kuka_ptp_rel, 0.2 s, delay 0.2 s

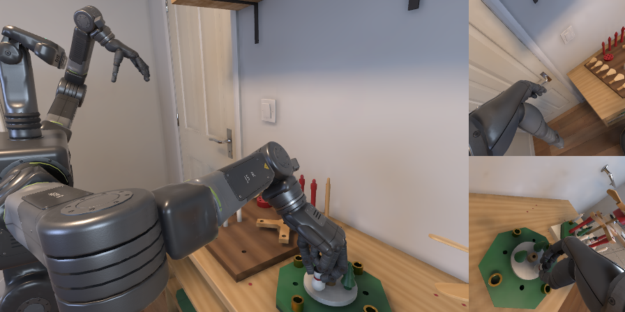R joints 128 75 -123 106 63 -87 89, 462 -485 85, -2 3 -100, 51 -86 -4, 11, tips 15 32 124, 24 58 125, 6 57 125, -10 43 56, -22 42 51. L joints 151 57 -79 95 104 -116 42, 329 304 452, 0 0 -100, -100 0 0, 96, tips 15 12 123, 21 -106 124, 4 -106 125, -13 -107 122, -28 -104 102. Torso joints 248. Base. Camera 113 -785 437, 49 83 -27, 86 -52 -4

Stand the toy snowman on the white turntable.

R: PTP_REL {A1 -0.24, A2 0.02, A3 -0.06, A4 -0.11, A5 -0.14, A6 0.27, A7 0.03}
R: GRIP(12.9)
R: SET_thumb({thumb_x 0.0, thumb_y -3.0, thumb_z 0.0})
R: SET_index({index_x 0.0, index_y 2.1, index_z 0.0})
R: SET_middle({middle_x 0.0, middle_y 2.1, middle_z 0.0})
